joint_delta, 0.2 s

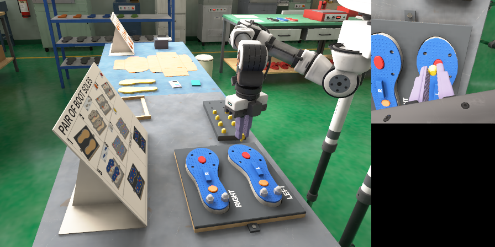R joints 32 107 -80 119 -71 91 149, 592 204 102, 0 -1 -100, -87 -49 1, 14. Torso joints 575. Base. Camera 743 902 510, 2 -88 -48, -100 -3 2

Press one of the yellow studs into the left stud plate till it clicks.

R432491470462477488524486 B500500500
